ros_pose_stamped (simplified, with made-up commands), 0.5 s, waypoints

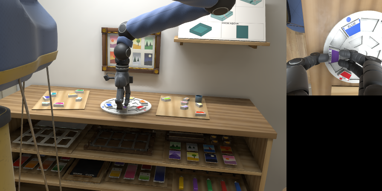R 530 -320 832, 2 0 -100, 100 -1 2, 24, tips 0 -25 159, 15 22 161, -15 22 160. Base. Camera -689 -570 1263, 95 12 -29, 13 -99 3
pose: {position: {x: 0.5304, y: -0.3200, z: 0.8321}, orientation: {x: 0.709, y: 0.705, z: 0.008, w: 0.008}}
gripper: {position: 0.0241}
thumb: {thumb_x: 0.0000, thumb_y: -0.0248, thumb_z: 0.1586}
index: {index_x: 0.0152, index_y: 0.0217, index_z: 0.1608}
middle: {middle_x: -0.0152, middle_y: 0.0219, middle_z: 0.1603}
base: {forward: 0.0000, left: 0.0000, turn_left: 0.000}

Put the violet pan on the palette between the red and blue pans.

pose: {position: {x: 0.5306, y: -0.3205, z: 0.8217}, orientation: {x: 0.709, y: 0.705, z: 0.010, w: 0.009}}
gripper: {position: 0.0213}
thumb: {thumb_x: 0.0000, thumb_y: -0.0243, thumb_z: 0.1581}
index: {index_x: 0.0152, index_y: 0.0212, index_z: 0.1603}
middle: {middle_x: -0.0152, middle_y: 0.0219, middle_z: 0.1599}
base: {forward: -0.0001, left: 0.0007, turn_left: 0.000}
